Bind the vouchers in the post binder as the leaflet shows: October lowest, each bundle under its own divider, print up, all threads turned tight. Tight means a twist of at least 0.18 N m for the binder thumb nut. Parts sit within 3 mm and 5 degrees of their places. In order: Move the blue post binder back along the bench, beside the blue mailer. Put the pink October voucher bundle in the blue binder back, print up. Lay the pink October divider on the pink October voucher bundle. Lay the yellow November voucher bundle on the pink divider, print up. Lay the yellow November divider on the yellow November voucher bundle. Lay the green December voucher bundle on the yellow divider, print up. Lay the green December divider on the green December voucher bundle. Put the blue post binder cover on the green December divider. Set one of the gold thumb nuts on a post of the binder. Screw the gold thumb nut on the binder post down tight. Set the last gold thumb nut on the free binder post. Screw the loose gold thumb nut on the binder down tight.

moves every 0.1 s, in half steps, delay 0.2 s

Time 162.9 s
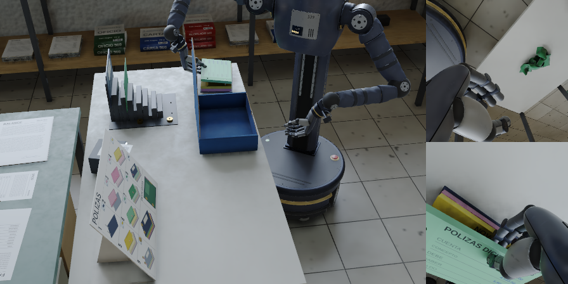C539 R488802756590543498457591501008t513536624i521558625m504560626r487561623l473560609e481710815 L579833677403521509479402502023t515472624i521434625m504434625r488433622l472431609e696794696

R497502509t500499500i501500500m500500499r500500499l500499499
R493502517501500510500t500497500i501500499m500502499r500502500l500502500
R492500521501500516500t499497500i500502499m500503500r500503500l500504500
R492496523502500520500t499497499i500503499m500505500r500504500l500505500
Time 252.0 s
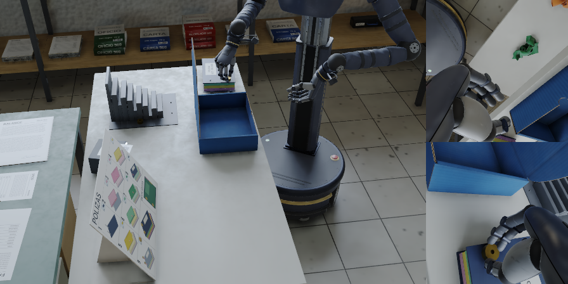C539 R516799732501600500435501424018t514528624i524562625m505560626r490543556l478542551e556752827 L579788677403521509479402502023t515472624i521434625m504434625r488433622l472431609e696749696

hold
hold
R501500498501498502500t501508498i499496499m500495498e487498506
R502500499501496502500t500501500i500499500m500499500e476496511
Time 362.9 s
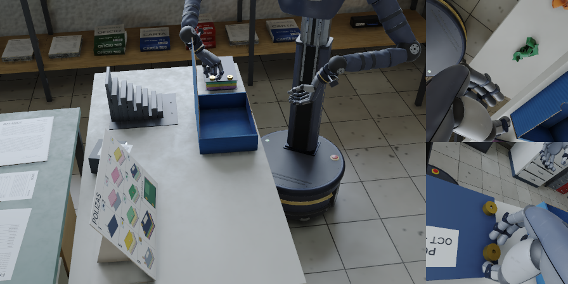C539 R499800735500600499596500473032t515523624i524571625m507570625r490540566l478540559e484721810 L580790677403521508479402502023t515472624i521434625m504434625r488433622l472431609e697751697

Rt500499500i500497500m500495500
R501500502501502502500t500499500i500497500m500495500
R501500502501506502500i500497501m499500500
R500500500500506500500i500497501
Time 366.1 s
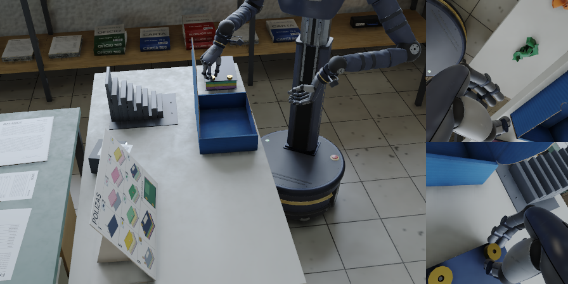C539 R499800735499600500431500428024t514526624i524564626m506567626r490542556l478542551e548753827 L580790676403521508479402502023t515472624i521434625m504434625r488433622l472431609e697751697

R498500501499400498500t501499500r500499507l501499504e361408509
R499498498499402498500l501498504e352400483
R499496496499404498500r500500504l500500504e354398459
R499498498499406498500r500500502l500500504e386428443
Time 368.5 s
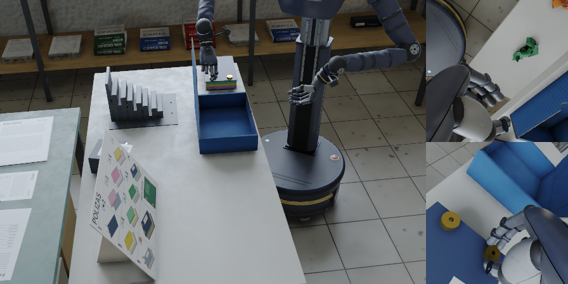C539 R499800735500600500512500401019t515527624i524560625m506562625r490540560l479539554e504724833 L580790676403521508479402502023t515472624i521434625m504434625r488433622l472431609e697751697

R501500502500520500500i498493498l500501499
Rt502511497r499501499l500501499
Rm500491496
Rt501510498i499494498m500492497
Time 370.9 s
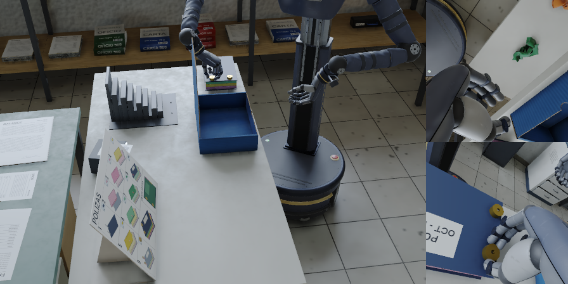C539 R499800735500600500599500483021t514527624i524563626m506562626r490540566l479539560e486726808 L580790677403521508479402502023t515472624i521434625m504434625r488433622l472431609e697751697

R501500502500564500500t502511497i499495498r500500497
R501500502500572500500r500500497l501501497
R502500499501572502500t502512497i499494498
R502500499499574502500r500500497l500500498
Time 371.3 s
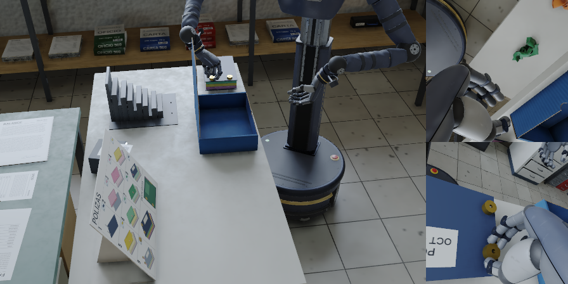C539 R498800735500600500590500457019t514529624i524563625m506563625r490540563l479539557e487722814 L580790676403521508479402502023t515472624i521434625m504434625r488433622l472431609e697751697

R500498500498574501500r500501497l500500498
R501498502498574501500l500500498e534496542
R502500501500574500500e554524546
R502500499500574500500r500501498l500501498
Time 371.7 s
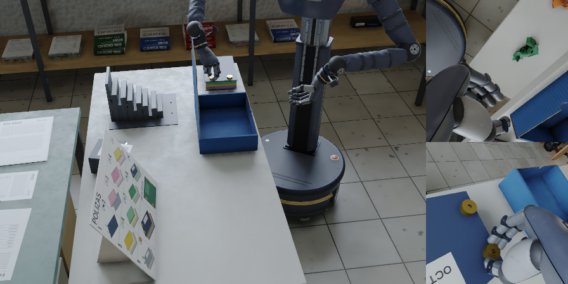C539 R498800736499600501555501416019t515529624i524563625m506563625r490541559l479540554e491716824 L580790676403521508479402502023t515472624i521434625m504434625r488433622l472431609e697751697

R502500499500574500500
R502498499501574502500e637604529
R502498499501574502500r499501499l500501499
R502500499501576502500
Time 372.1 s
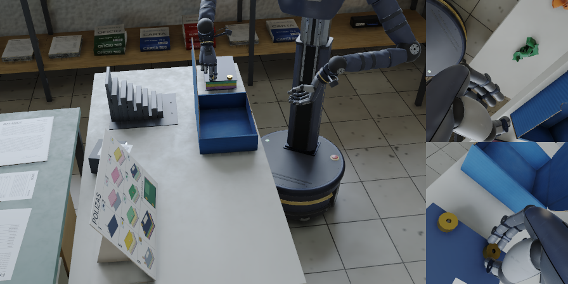C539 R498800736500600501504501400019t515529624i524563625m505563625r490542557l478541552e506726834 L580790676403521508479402502023t515472624i521434625m504434625r488433622l472431609e697751697

R500500500501564502500
R500498500500536500500
hold
hold
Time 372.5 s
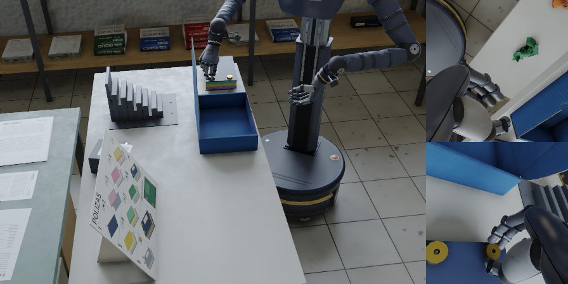C539 R498800735500600501454501411019t515530624i524563625m505563625r490543556l478542551e535746833 L580790676403521508479402502023t515472624i521434625m504434625r488433622l472431609e697751697

hold
hold
hold
hold
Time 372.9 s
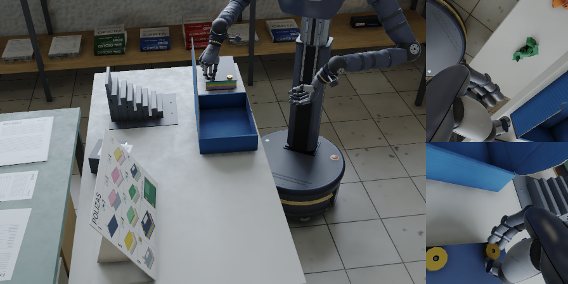C539 R498800736501600501450501414019t515529624i524563625m505563625r490543556l478542551e537748832 L580790677403521508479402502023t515472624i521434625m504434625r488433622l472431609e697751697

hold
Rt500508498i499496499m500496498
R502498499499498502500t500502500i500499500m500499500
R502498499499496502500t500499500i500501500m500501500
R502498501498490501500t500498500i500502500m500502500
R501500502500458500500t500497500i500504500m500504500
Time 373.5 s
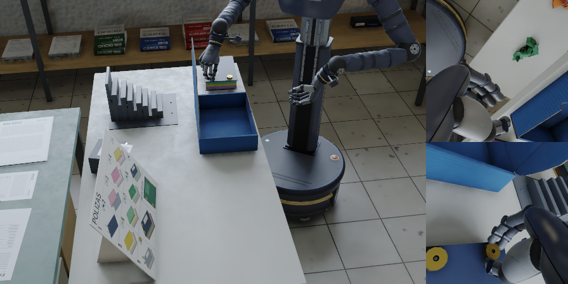C539 R498800735499600500451500413020t515528624i524564625m505563626r490543556l478542551e537747832 L580790676403521508479402502023t515472624i521434625m504434625r488433622l472431609e697751697

R500500500502424499500t500495500i500505500m500506500r500500501l500500501e355406526
R498500501501408498500t500496500i500505500m500506500r500500503l500499504e342394504
R496500501499406498500m501504500r500499504l500499503
R498500501498408499500m501501500r500498507l501498505e360396453
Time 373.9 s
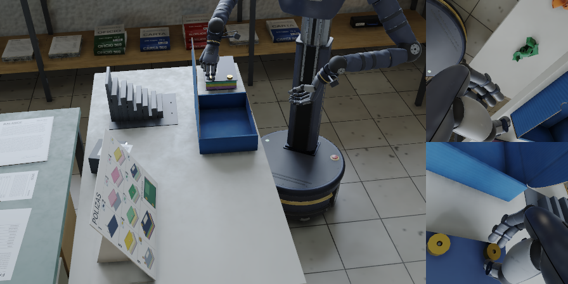C539 R499800735499600500478500402027t515525624i524567625m505568626r490543556l478542551e521737835 L580790677403521508479402502023t515472624i521434625m504434625r488433622l472431609e697751697

R499500498500410500500l500500503e396432442
R499498498500408500500r500501503l500500503
R498498501499404498500r500500502l500500502
R498498501499402498500
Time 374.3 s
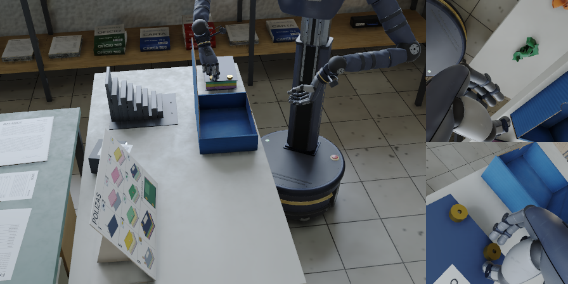C539 R499800736499600500544500410033t515523624i524570625m506571626r490541563l478540556e493718827 L580790677403521508479402502023t515472624i521434625m504434625r488433622l472431609e697751697

R498498501499400498500
R500498500501400498500r500499501l501500501
R500500500502402499500
R499500498502428499500
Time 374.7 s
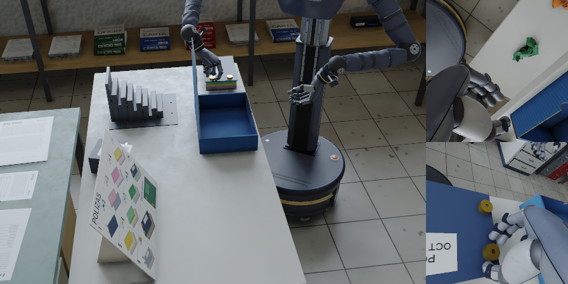C539 R498800736500600499592500462033t515523624i524570625m506571626r490541565l478540558e486721813 L580790677403521508479402502023t515472624i521434625m504434625r488433622l472431609e697751697

R499500498502466499500l500499501
hold
R501500502
hold
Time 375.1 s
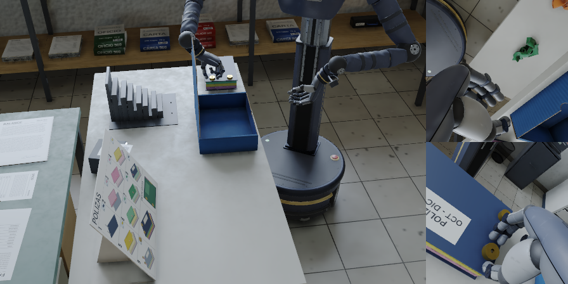C539 R498800735501600499599499512033t515523624i524570625m506571626r490540566l479540559e484728802 L580790676403521508479402502023t515472624i521434625m504434625r488433622l472431609e697751697

Rl501500500
hold
R499502498501498502500
R499502496t500504500i500496500m500494500
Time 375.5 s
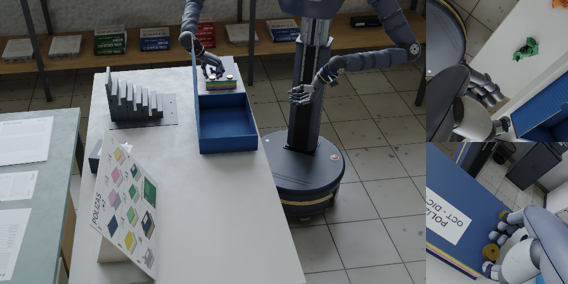C539 R499800735501600500599499512033t515523624i524570625m506571626r490540566l478539560e485728802 L580790676403521508479402502023t515472624i521434625m504434625r488433622l472431609e697751697

hold
R501500498t500504500i500496500m500494499
Rt500503500i500495500m500494499
Rt500503500m500495500
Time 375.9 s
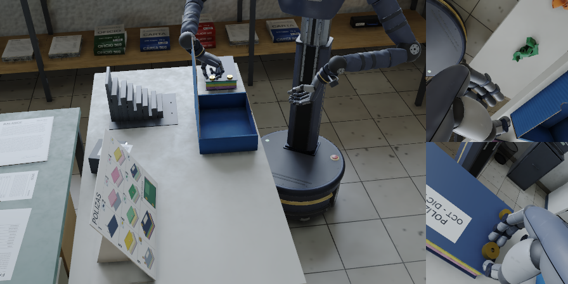C539 R498800735500600500599500513026t515526624i524568625m506567626r490540566l479539560e485729801 L580790676403521508479402502023t515472624i521434625m504434625r488433622l472431609e697751697

Rt500503500i500498500m500496500
Rt501505499i499497499m500498499
Rt502517495i498492497m499493496r500501498l500500498
Rt503527490i498486495m499488494r500500497
Rt503529489i498485495m499487494l501500497
Rt503529489i498485495m500487494r500500497
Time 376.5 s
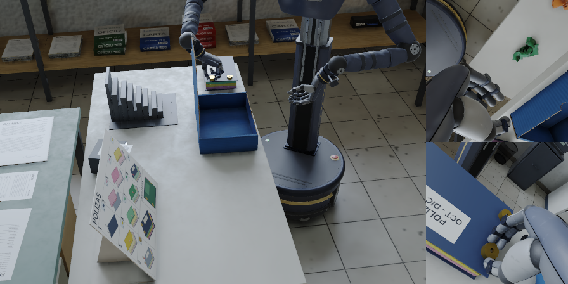C539 R499800735500600500599500513019t515529624i524564625m506562625r490540565l479539559e485729801 L580790676403521508479402502023t515472624i521434625m504434625r488433622l472431609e697751697

R500500500500502500500i497485495m500487494r500500497l501501497
hold
R501500502500502500500r500500497l500500498
R500500500500502500500l500500498
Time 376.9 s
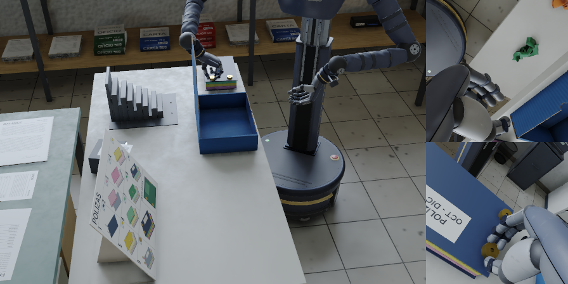C539 R498800735500600500599500512017t515530624i525563625m507561624r490540562l479539556e485729801 L580790676403521508479402502023t515472624i521434625m504434625r488433622l472431609e697751697

R500500500500502500500
R500500500500502500500r500501498l500501498
R500500500500502500500
R500502500500502500500
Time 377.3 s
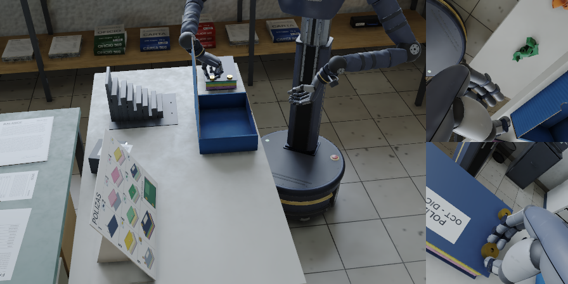C539 R498800735500600500599500511017t515530624i524563625m507561625r490540559l479540553e485729802 L580790676403521508479402502023t515472624i521434625m504434625r488433622l472431609e697751697

R500502500500502500500r500501499l500501499
R500502500500502500500
R500502500500502500500
R500502500500502500500t504529488r500501499
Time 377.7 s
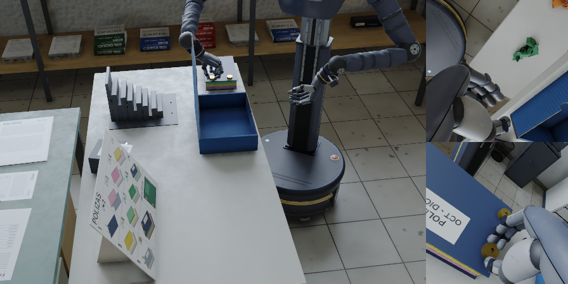C539 R498800735500600500600500510017t515530624i524563625m507561625r490541557l478541552e485729802 L580790676403521508479402502023t515472624i521434625m504434625r488433622l472431609e697751697

R500502500500502500500
R500502500501504502500
R500502500501514502500
R500502500500524500500
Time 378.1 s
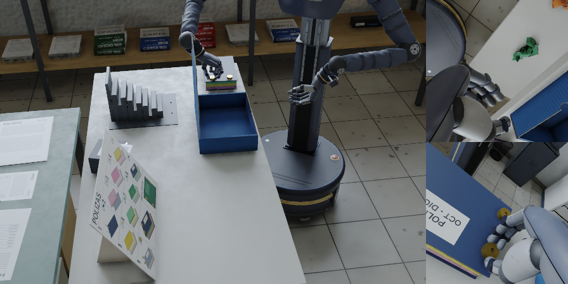C539 R498800735500600500600500508017t515530624i524563625m507561625r490542556l478541551e485729802 L580790676403521508479402502023t515472624i521434625m504434625r488433622l472431609e697751697

R500502500500528500500
R500502500500528500500
R500502500500526500500
R500502500500526500500
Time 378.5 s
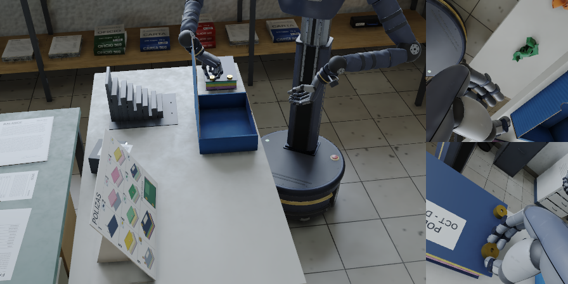C539 R498800735500600500600500491017t515530624i524563625m507561625r490542556l478541551e485726806 L580790677403521508479402502023t515472624i521434625m504434625r488433622l472431609e697751697

R500502500500528500500
R500502500500528500500
R500502500500528500500
R500502500500528500500
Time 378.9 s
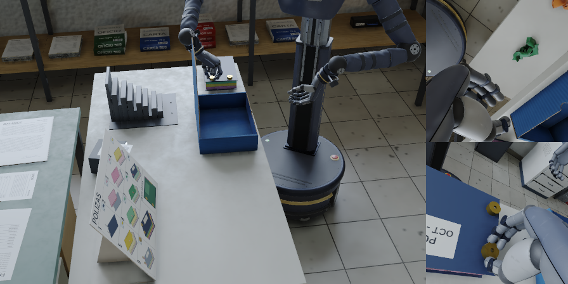C539 R498800735500600500597500474017t515530624i524563625m507561625r490542556l478541551e485724809 L580790676403521508479402502023t515472624i521434625m504434625r488433622l472431609e697751697

R502502499500528500500
R502502499501528502500
R502502499501528502500
R500502500500528500500
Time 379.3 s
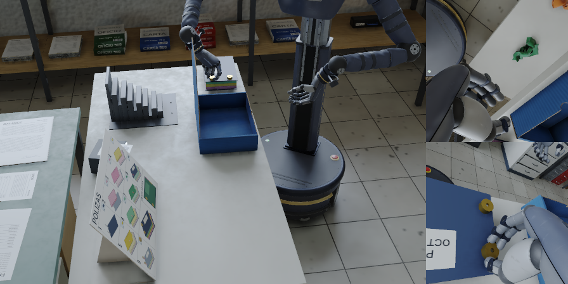C539 R498800735500600500589500455017t514530624i524563625m507561625r490542556l478541551e486721813 L580790677403521508479402502023t515472624i521434625m504434625r488433622l472431609e697751697

R500502500500528500500
R500502500500528500500t507529488m498486494r499501499
R502500499500528500500
R502500499500526500500
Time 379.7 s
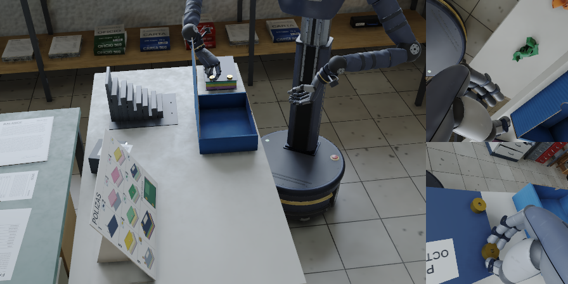C539 R498800735500600500578500438017t513530624i524563625m507561625r490542556l478541551e487718817 L580790677403521508479402502023t515472624i521434625m504434625r488433622l472431609e697751697

R502500499498516501500
hold
hold
R502500501500508500500
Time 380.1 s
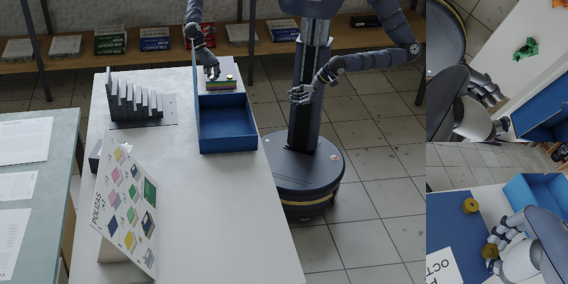C539 R498800735500600500567500425016t512531624i524563625m505559624r490543556l478542551e488716820 L580790677403521508479402502023t515472624i521434625m504434625r488433622l472431609e697751697

R502500501500518500500
R503502503502522499500
R502502501502520499500t509529488i497485495m500488494
R502502501500520500500
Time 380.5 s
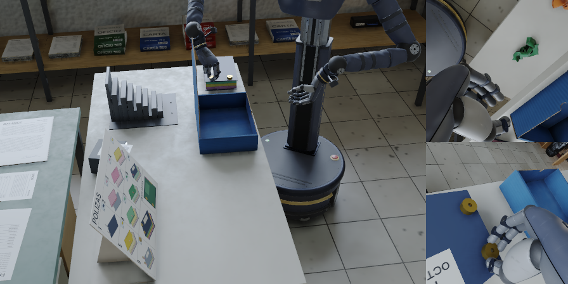C539 R498800735500600500562500421015t512531624i524563625m505560624r490543556l478542551e489715822 L580790676403521508479402502023t515472624i521434625m504434625r488433622l472431609e697751697

R502500501500520500500
R502500501500522500500
R504502501500522500500
R504500501500522500500t511528488
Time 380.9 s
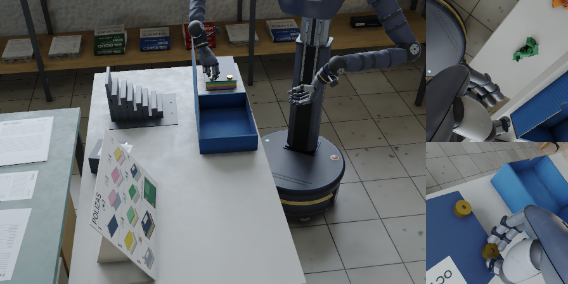C539 R498800735500600500548500412015t512531623i524563625m505560624r490543556l478542551e490714825 L580790676403521508479402502023t515472624i521434625m504434625r488433622l472431609e697751697

R502500501500520500500
hold
R504500501502504499500
hold
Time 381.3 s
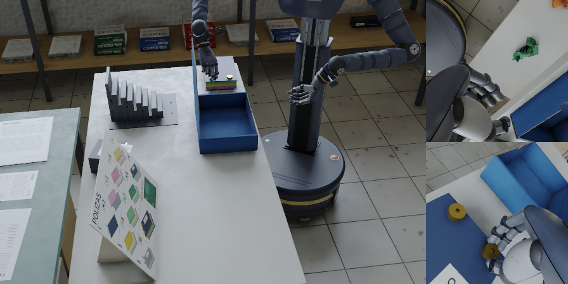C539 R498800735500600500535500406015t512531623i524563625m505560624r490543556l478542551e492715827 L580790676403521508479402502023t515472624i521434625m504434625r488433622l472431609e697751697

hold
R504500501500510500500
R504502501500518500500
R504500501500522500500t512529488i497484494
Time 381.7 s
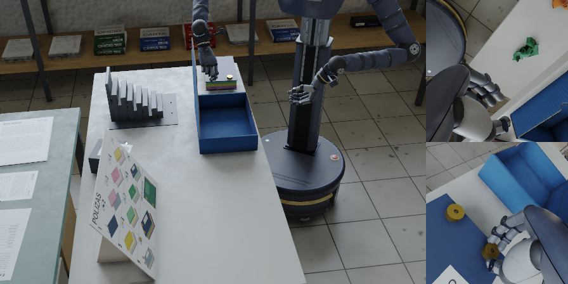C539 R498800735500600500534500406015t512531623i524563625m505560624r490543556l478542551e492715827 L580790676403521508479402502023t515472624i521434625m504434625r488433622l472431609e697751697

R502500501500522500500
R504502501502522499500
R504502501502520499500
R504500501500520500500
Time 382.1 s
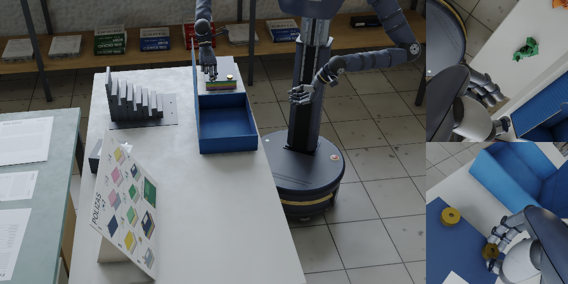C539 R498800735500600500520500402015t512531623i524563625m505559624r490543556l478542551e497718830 L580790676403521508479402502023t515472624i521434625m504434625r488433622l472431609e697751697

R504500501500522500500
R504502501500522500500
R504500501502520499500
R504500501502514499500
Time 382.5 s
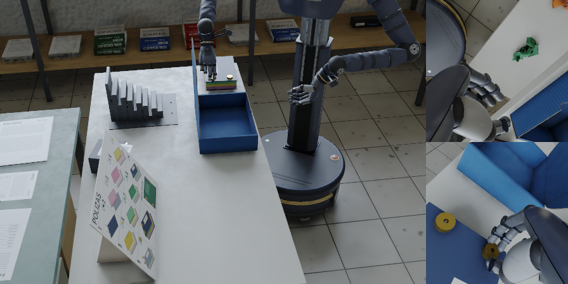C539 R498800735500600500506500400015t512531623i524563625m505559624r490543556l478542551e504724833 L580790676403521508479402502023t515472624i521434625m504434625r488433622l472431609e697751697

hold
hold
R504502501500508500500
R504500501500516500500t513529488i497483494
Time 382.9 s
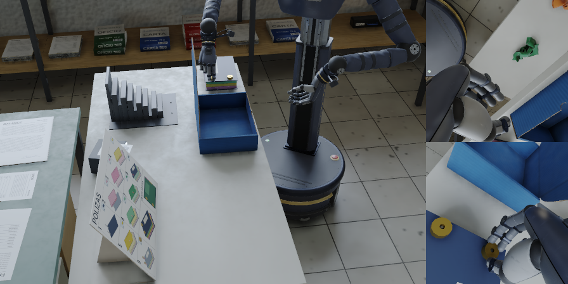C539 R498800735500600500496500400015t512531623i524563625m505559624r490543556l478542551e509728834 L580790676403521508479402502023t515472624i521434625m504434625r488433622l472431609e697751697

R504500501500520500500
R504500501500520500500
R506500500502518499500
R506502500502516499500
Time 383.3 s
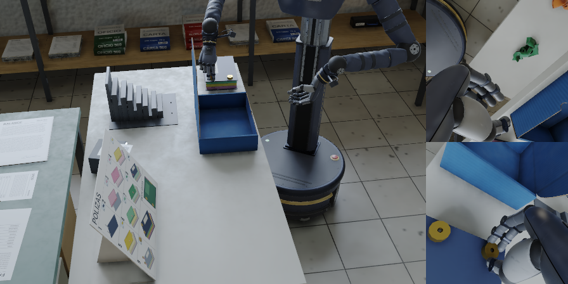C539 R498800735500600500487500401015t512531623i524563625m505559624r490543556l478542551e514732835 L580790676403521508479402502023t515472624i521434625m504434625r488433622l472431609e697751697

R504502501500512500500
R504500501t515529488i496483493m500489495
hold
hold
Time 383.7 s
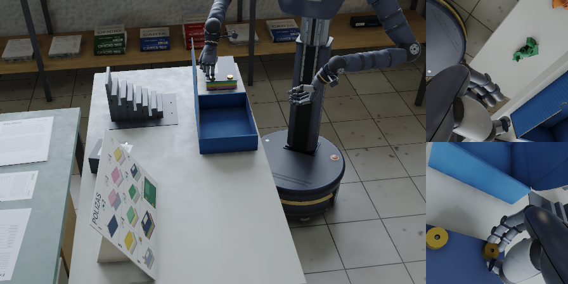C539 R498800736500600500477500403015t512531623i525563625m505559624r490543556l478542551e520737836 L580790676403521508479402502023t515472624i521434625m504434625r488433622l472431609e697751697

R500500500500500500500
hold
hold
Ri497481493m501492496
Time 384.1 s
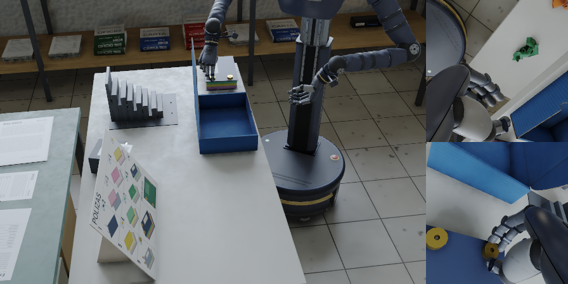C539 R498800736500600500477500403015t513531623i524563625m505559624r490543556l478542551e520736836 L580790676403521508479402502023t515472624i521434625m504434625r488433622l472431609e697751697

Rt511525490i497482493m501494497
R506500498t505512497i499492498m500497499
R508500498502498499500t499500500i499500500m499500500
R508500500502496499500t500498500i500502500m499502500
R506502500t501497500i500503500m500503500
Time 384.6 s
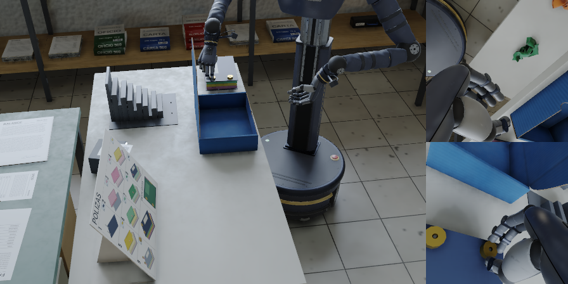C539 R498800736500600500477500403014t515531624i524564625m505557623r490543556l478542551e520736836 L580790677403521508479402502023t515472624i521434625m504434625r488433622l472431609e697751697

R506502498500496500500t501497500i500504500m500504500
R504500499500494500500t501491500i500509500m500513501r500499502l500499502
R502494499t501491500i500507500m501516501r500498506l500499503
R500486500t501499500i500499500m502507501r500499505l501497504
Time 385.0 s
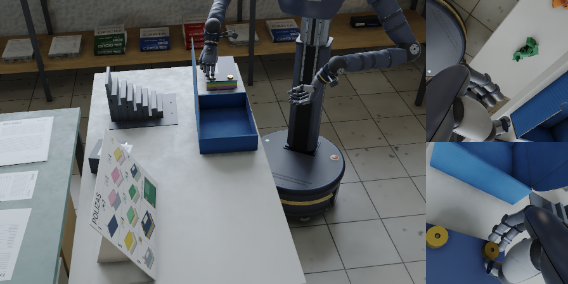C539 R498800735500600500479500402022t514528624i524568626m504561624r490543556l478542551e519736835 L580790676403521508479402502023t515472624i521434625m504434625r488433622l472431609e697751697

R498470501t501494501i500504500m502508501r500499503l501499505
R493452504t500487500i500513500m501512500r500500502
R474438512t500478500i500522500m500521500r500500502l500500503
R450434522t500478500i500525499m500525499r500500502
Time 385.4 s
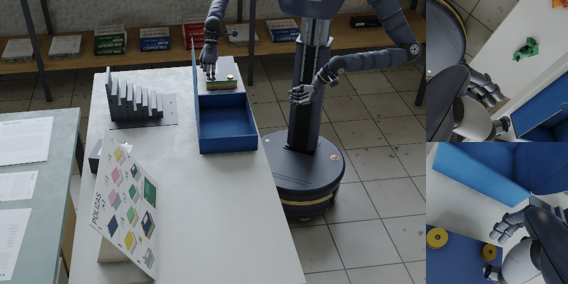C539 R498797735500600500481500402037t515521624i524572626m506573625r490541561l478539556e517734836 L580790676403521508479402502023t515472624i521434625m504434625r488433622l472431609e697751697

R433432527t501482500i500520499m500521500r500500502l500500502e484460515
R425432529t500486498i500512498r500500502l501500501e509498508
R428434531i500504499r500500502l501500501e522528495
R434436531i500501500e508520491
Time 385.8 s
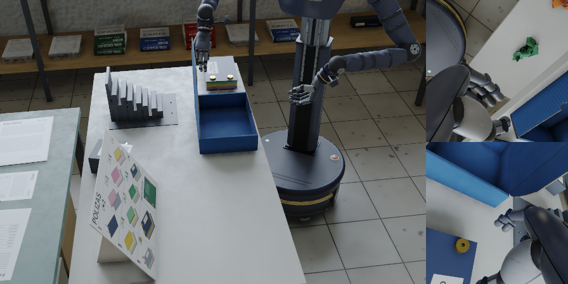C539 R489783739499600500481500402091t515495625i524601625m506601625r490541564l478539559e513725839 L580790676403521508479402502023t515472624i521434625m504434625r488433622l472431609e697751697

R443448526e493498496
R455460518r500499501
R472476511
hold
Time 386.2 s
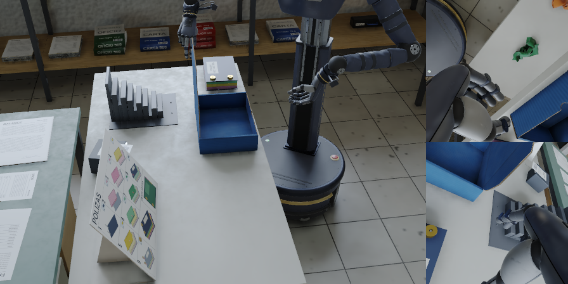C539 R475770745500600500481500402096t515488623i524606624m506606626r490541565l479539560e515728839 L580790676403521508479402502023t515472624i521434625m504434625r488433622l472431609e697751697

hold
hold
hold
R500500500
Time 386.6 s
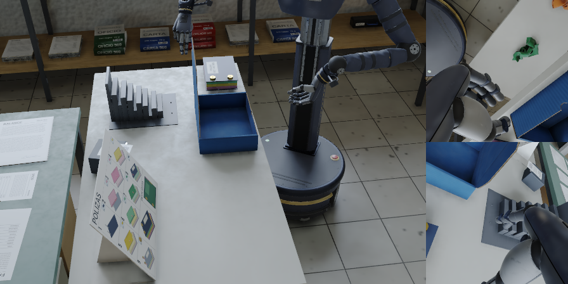C539 R471767747500600500481500402096t515488623i524606624m506606625r490540566l479539560e513726839 L580790676403521508479402502023t515472624i521434625m504434625r488433622l472431609e697751697

hold
R500502500
hold
hold
hold
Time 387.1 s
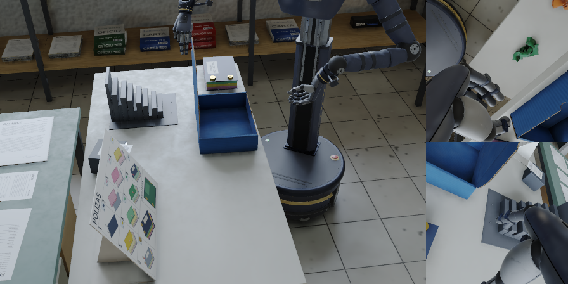C539 R471767747500600500481500402096t515488623i524606624m506606625r490540566l479539560e513726839 L580790676403521508479402502023t515472624i521434625m504434625r488433622l472431609e697751697

hold
hold
hold
hold
